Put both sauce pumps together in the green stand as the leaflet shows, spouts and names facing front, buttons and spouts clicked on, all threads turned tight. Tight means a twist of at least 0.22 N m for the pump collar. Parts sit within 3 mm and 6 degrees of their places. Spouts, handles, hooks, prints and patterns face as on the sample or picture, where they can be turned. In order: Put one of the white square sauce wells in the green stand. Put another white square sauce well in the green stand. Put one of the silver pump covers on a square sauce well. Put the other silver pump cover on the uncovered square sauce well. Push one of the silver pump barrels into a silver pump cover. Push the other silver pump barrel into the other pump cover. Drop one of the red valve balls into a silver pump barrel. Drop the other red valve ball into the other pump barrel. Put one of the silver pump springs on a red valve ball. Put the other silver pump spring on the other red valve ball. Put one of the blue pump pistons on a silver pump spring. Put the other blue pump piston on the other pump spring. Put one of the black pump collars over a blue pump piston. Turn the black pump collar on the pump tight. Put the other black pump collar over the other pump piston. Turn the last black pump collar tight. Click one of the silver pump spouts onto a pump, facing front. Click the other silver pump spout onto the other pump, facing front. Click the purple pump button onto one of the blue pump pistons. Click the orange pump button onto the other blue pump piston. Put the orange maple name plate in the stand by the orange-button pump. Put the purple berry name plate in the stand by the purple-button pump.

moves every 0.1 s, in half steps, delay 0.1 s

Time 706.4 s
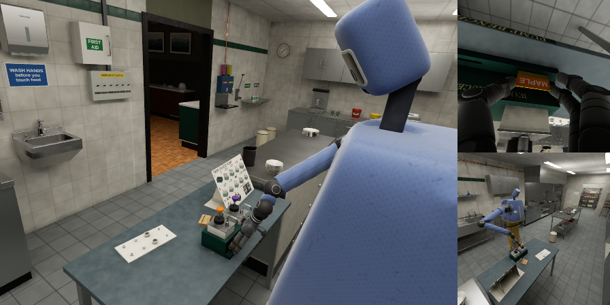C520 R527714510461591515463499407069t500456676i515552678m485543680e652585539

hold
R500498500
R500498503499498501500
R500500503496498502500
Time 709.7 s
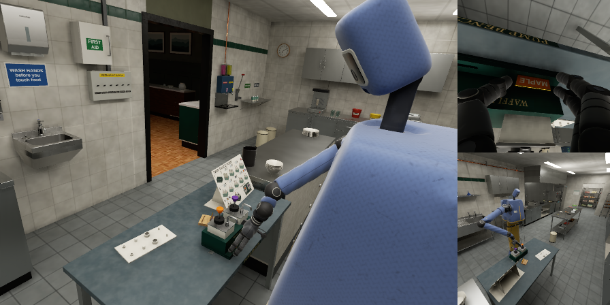C520 R528717511459590513464497407084t500446676i515553678m485553678e653585538

R541440481
R555426474
R562416473
R566414471501500499500e582452472
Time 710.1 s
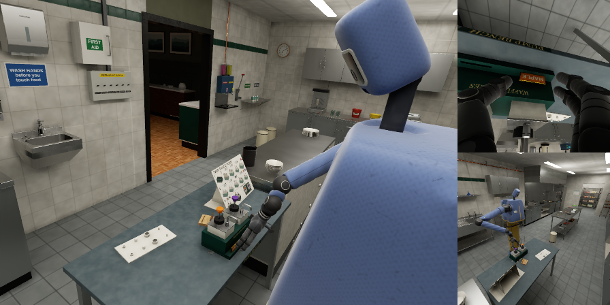C520 R537705507459590513464497407084t500446676i515553678m485552678e662580536

R565412473e580450467
R555408477
R529404491498496496500
R496404510498492490500
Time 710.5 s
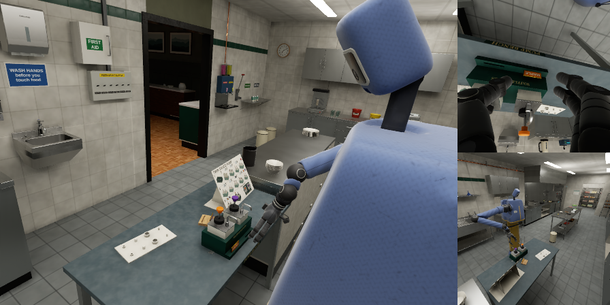C520 R550687502459590513464498407084t500446676i515553678m485552678e679571529

R453424531496490486500
R420448547496488486500e406482545
R402466555496488486500e388482550
R401472556496488486500e385484544
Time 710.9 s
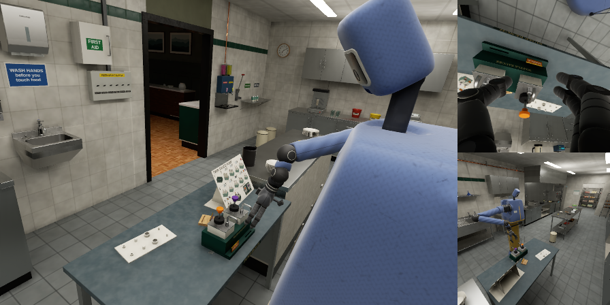C520 R539673510466594508472498404084t500446676i515553678m485552678e671566534

R405474557499488486500e387488538
R411476560499488486500e393484533
R414472568499490486500e395480527
R420474574499488486500e403480521
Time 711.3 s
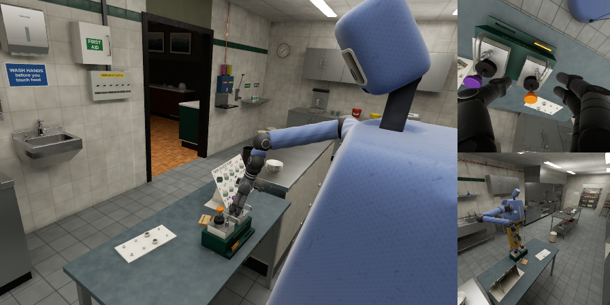C520 R520669523475597503480498402084t500446676i515553678m485552678e647562543

R426474582501488487500e409482518
R436474585501488487500e414482512
R444472592502488486500e413478507
R451478593501488484500e407464505
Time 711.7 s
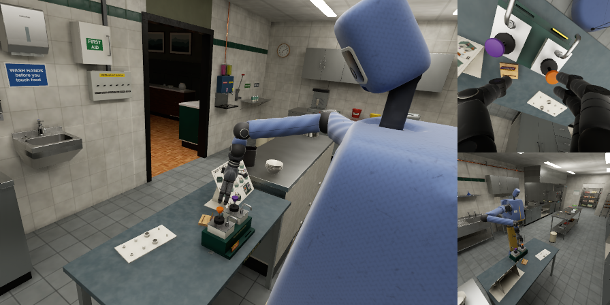C520 R506664541484599500489498401084t500446676i515553678m485552678e627558546

R454486596501488484500e401440500
R456492597502488486500e392438494
R464524588504488487500e403478494
R470554575504490490500e409516493
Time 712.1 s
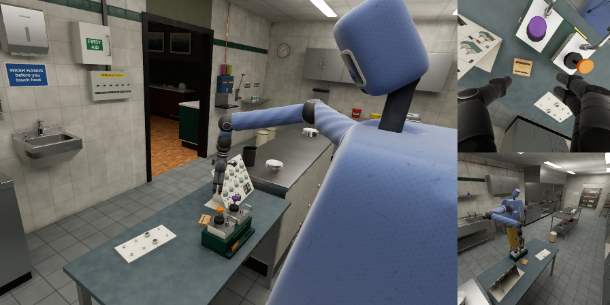C520 R496663562495600498498498400084t500446676i515553678m485552678e606547546

R483588549504494493500e429544495
R491604525e450556496
R500612506
R503612497504500501500
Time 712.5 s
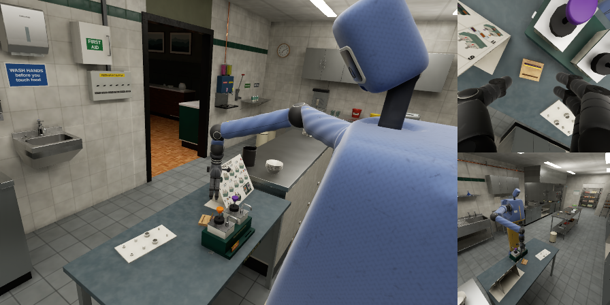C520 R492681572500600498502498400084t500446676i515553678m485552678e591552545

R503606494e481582497
R501598493e484574494
R503576494
R503548497
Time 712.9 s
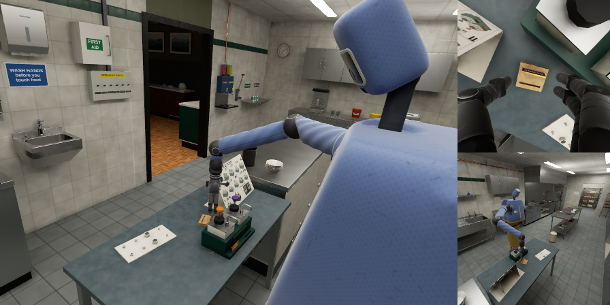C520 R492703571500600499502499400084t500446676i515553678m485552678e587566544

R501522496
hold
hold
hold
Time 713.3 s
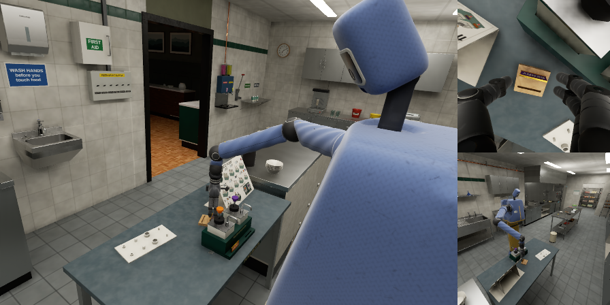C520 R492708571500600500502500400084t500446676i515553678m485552678e586570544

R501514496501502499500
R503530497
R501542496500502500500
R500540497
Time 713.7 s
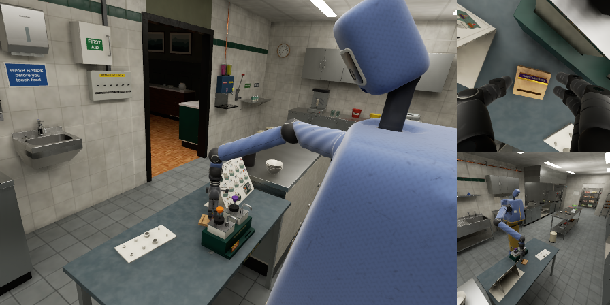C520 R492713571500600500501500400084t500446676i515553678m485552678e584574543

R501532496
R503520497
R503508497
hold
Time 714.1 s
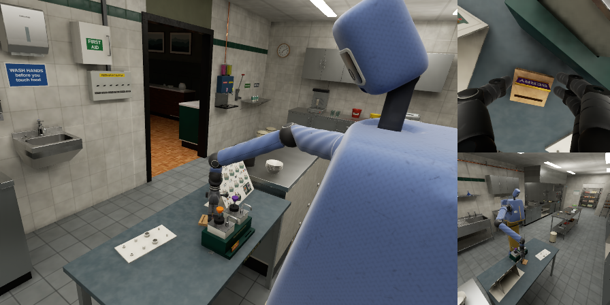C520 R493719571500600500500500400084t500446676i515553678m485552678e583577543

R500496497
hold
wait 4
Rt500508500m500479500
hold
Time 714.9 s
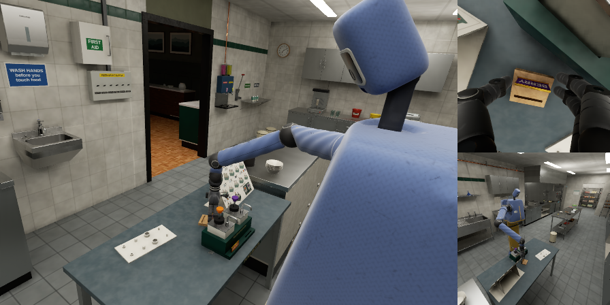C520 R493719571500600500500500400083t500446676i515553678m485551678e583577543

hold
Rt500506501m500483499
Rt500509501m500478497
Rt500514500
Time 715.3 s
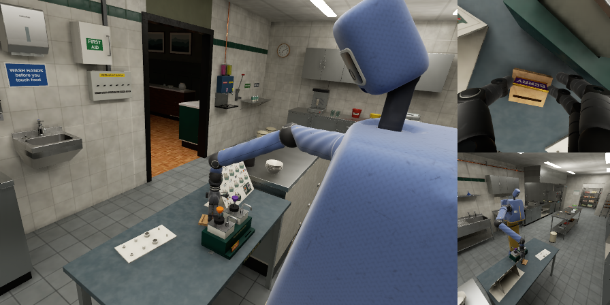C520 R493719571500600500500500400073t500449677i515553678m485538680e583577543

Rt500518498
Rt500522496
Rt500525495
hold
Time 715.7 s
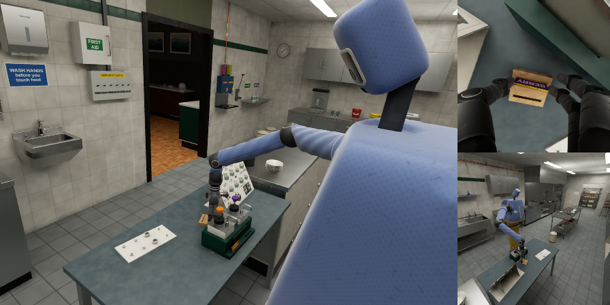C520 R493719571500600500500500400072t500452677i515553678m485539680e583577543

hold
hold
hold
R500482497
R497466497
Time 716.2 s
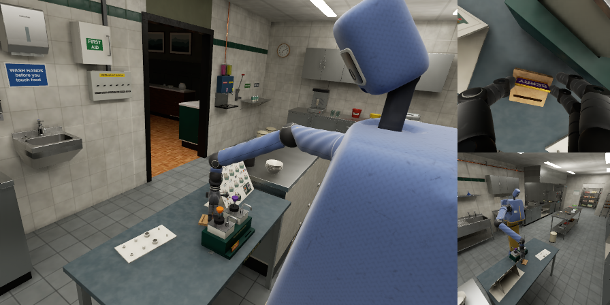C520 R493718571500600500500500400070t500455677i515553678m485542681e583577543

R480466501
R463478502
R451488504
R449494505
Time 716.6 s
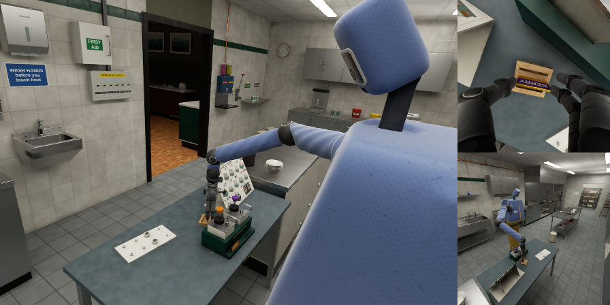C520 R488713572500600500500500400069t500456676i515553678m485543681e581575542

R461504505e445510483
R476510500
R490508499
hold
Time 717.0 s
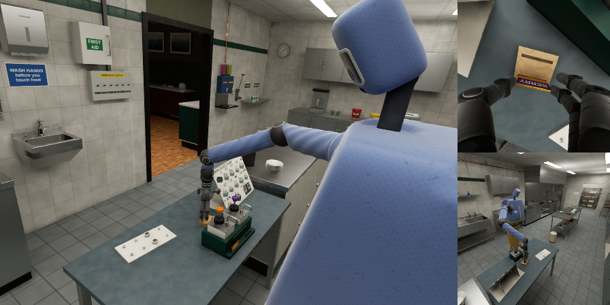C520 R480715573500600500500500400069t500456676i515553678m485543681e571576540

hold
hold
hold
R503500500497500503500
R503504503492500506500
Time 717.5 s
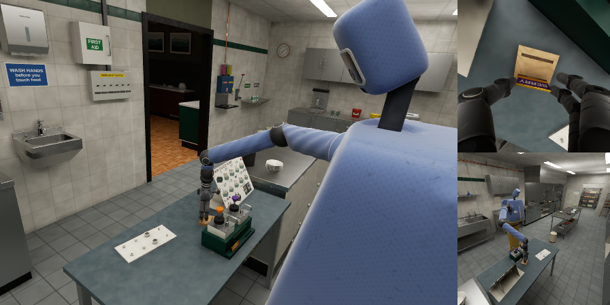C520 R480715573500600500500500400069t500456676i515553678m485543681e571576540

R503506503
R501508499
R500508494
R501506496500500500500
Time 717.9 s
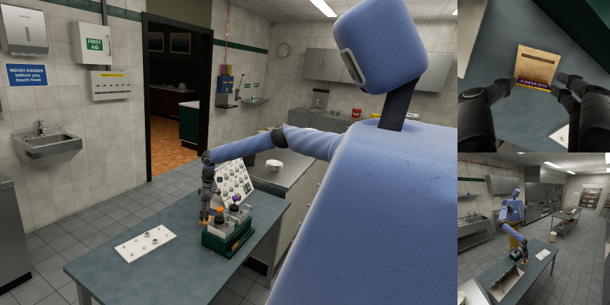C520 R480717574497600496500496400069t500456676i515553678m485543681e572578540

R500502497
hold
hold
hold
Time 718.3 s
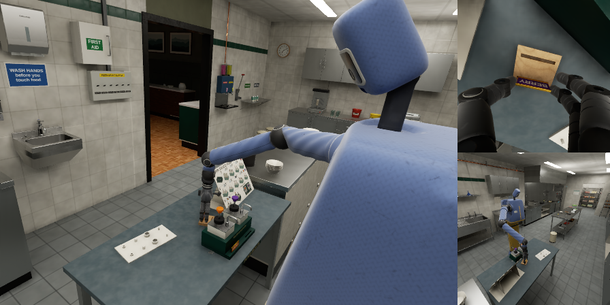C520 R480719574497600496500496400069t500456676i515553678m485543681e572579539

hold
Rt500498500m500480497
Rt500499500m500493499
Ri500501500m500501500
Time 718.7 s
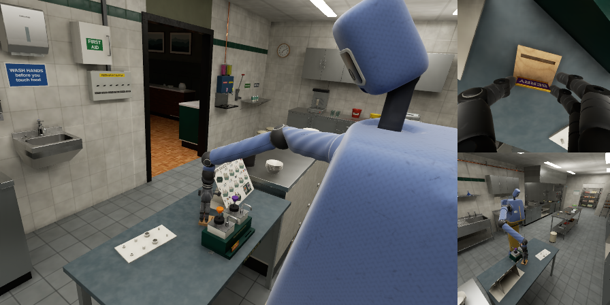C520 R480719574497600496500496400072t500453677i515553678m485541681e572579539

Rt500502500i500503500m500505500
Rt500500499i500504500m500505500
Rt500498500i500505500m500505500
Rt500493500i500506500m500512498
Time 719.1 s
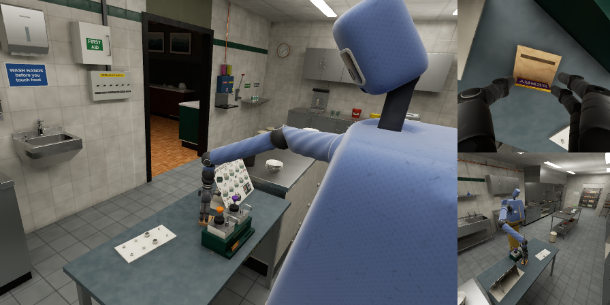C520 R480719574497600496500496400076t500452676i515555678m485546681e572579539

Ri500502500m500508498
Rt500496500i500498500m500504498
Ri500495500
Ri500494500m500499499
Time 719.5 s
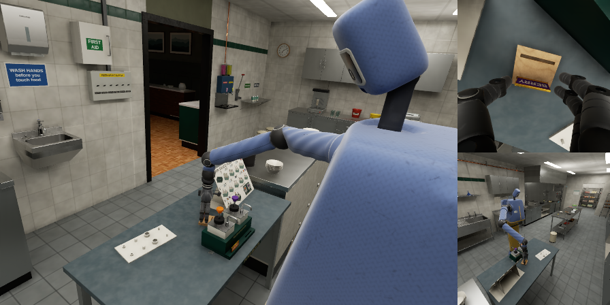C520 R480719574497600496500496400087t500446676i515557678m485554679e572579539

hold
hold
hold
R501498496500500508500
R504498496501500517500
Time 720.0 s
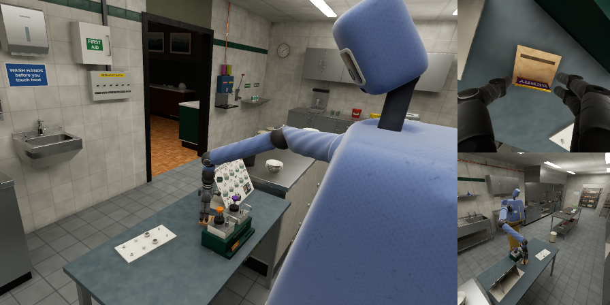C520 R480719574497600496500496400084t500446676i515553678m485553678e572579539

R508500497503502527500
R507500495503502535500
R508502494505502539500
R504500496505502539500
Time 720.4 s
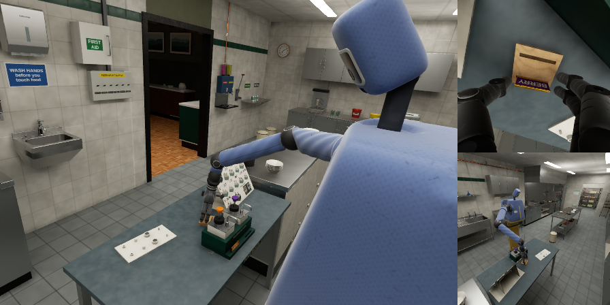C520 R481720574480598498500498400084t500446676i515553678m485553678e589581543

R504500496503500532500
R503498497501500523500
R500496497499500513500
R500496497
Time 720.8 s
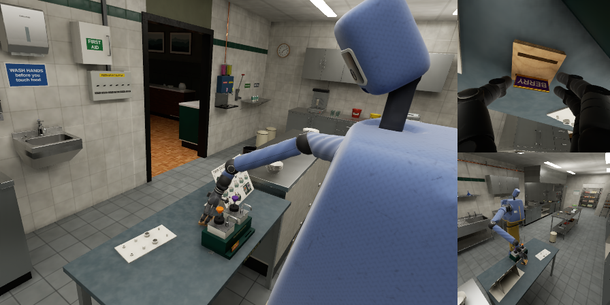C520 R481720573460592500500500400084t500446676i515553678m485553678e606585544

hold
R501498496
hold
hold
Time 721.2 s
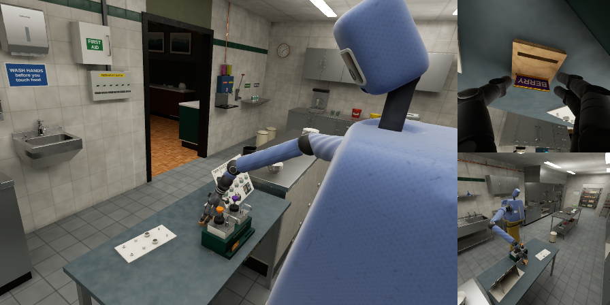C520 R481720574458591500500500400084t500446676i515553678m485553678e608586544

hold
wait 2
Rt500508500m500478500
hold
hold
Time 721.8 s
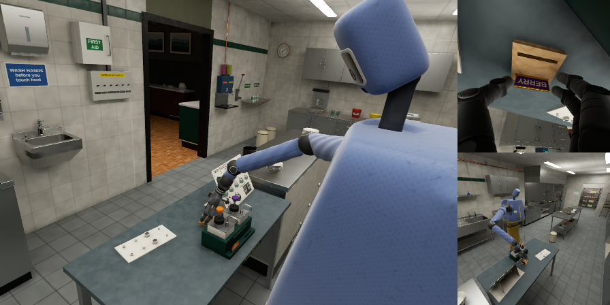C520 R481720573458591500500499400075t500450676i515553678m485542679e608586544

Rt500506500m500485498
Rt500510500m500481497
Rt500514500
Rt500518499
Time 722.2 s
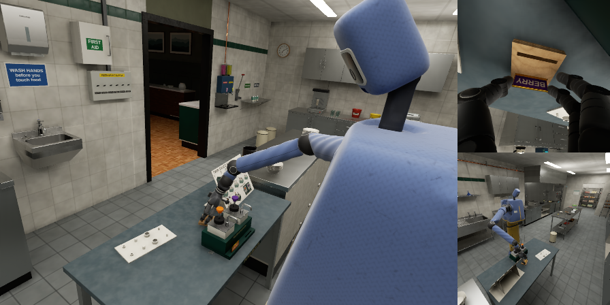C520 R481720573458591500500500400073t500450677i515553678m485538679e608586544

Rt500521497
Rt500523496
hold
hold
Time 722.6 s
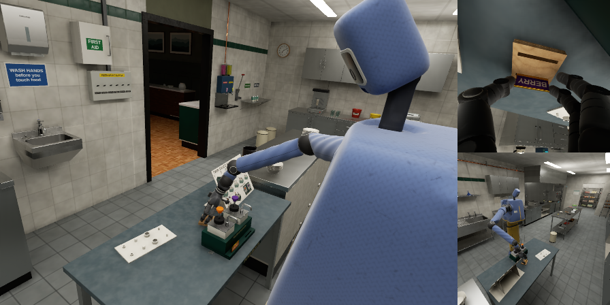C520 R481720574458591500500500400070t500454677i515553678m485542680e608586544

hold
hold
R500482497
R500462497
R500436497e512468505
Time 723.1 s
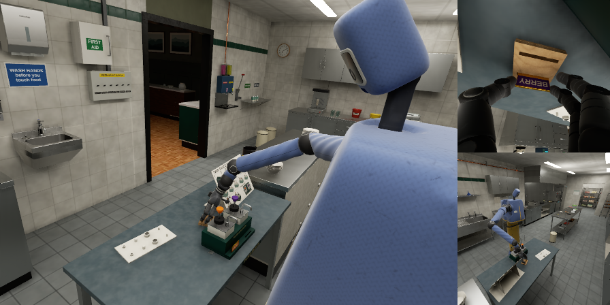C520 R481718573458591500500499400070t500456677i515553678m485543681e609585544

R500416497e509458508
R499396499
R500388497
R500382497
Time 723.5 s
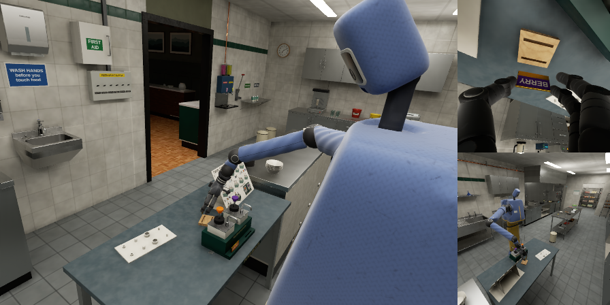C520 R481697573457591500499500400069t500456677i515553678m485543681e615574546

R500380497e514446505
R500382497
R504382496
R521386489500502500500
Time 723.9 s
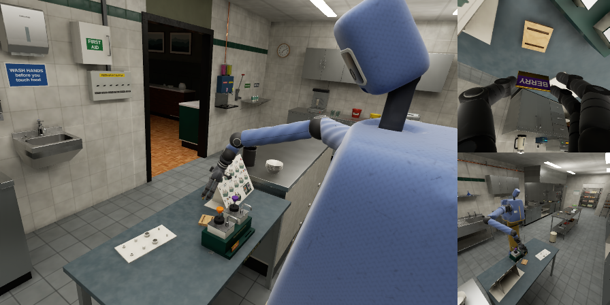C520 R482676573457591500499500400069t500456677i515553678m485543681e619565547

R539394478500504500500
R566418468499508499500e573468493
R587448457499508499500e589478488
R599476452499510499500e601494483
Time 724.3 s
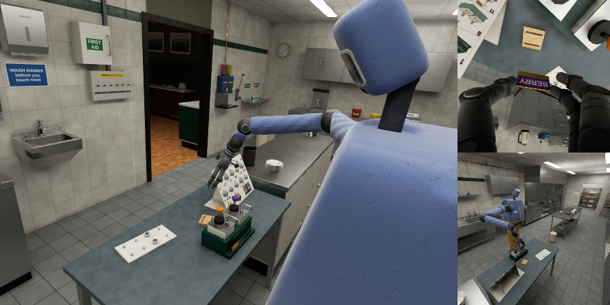C520 R492657569457590502495500400069t500456677i515553678m485543681e631557546

R604494451499510499500e602504479
R603508448499510499500e603512475
R602508449500510500500e606510469
R602510449500510500500e603510463
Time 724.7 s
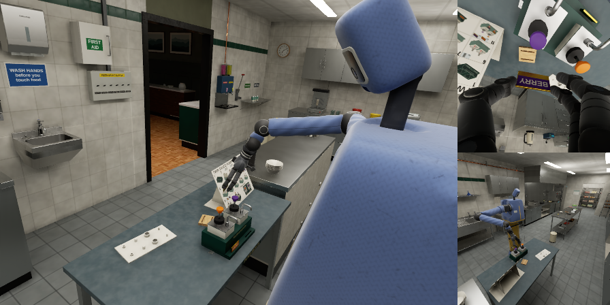C520 R514657559458590506488500401069t500456677i515553678m485543681e652556541

R605508449499510499500
R606508448499510499500
R605508449499510499500
R604508451499512499500
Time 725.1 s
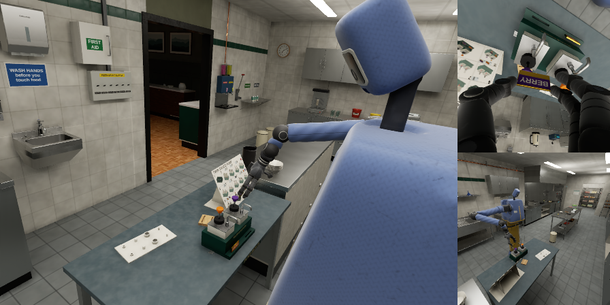C520 R536659549458590509480501402069t500457677i515553678m485544681e674559532

R602510449499512499500
R602510449500510500500
R601508451500510500500
R604512451499510499500
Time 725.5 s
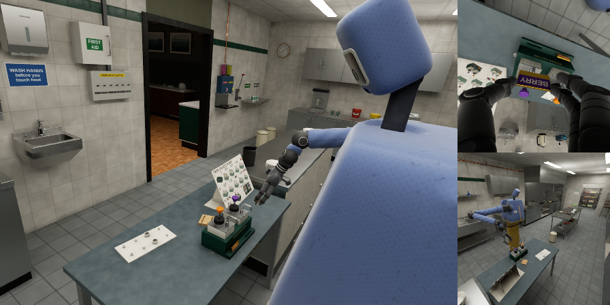C520 R557661539459590513472501404069t500457677i515553678m485544681e695560520

R598520451499510499500
R574548462500510500500
R541574475500510500500e528508472
R496590496
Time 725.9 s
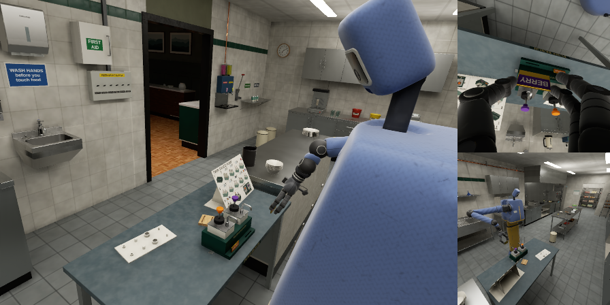C520 R575669530460590516464500407069t500457677i515553678m485544681e712560505

R458592514499504499500
R436590523
R431586526e413516573
R432584525e409516568
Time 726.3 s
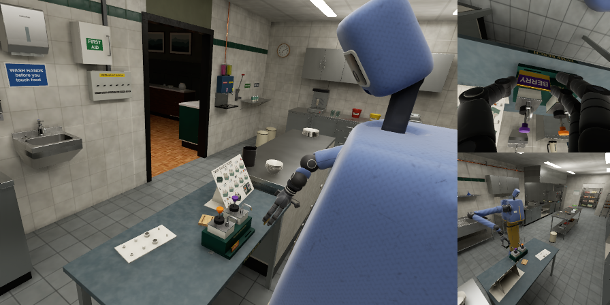C520 R567689534461591516462500408069t500457677i515553678m485544681e702563515

R433582523e406520563
R435580522
R437572522
R453554517501500501500
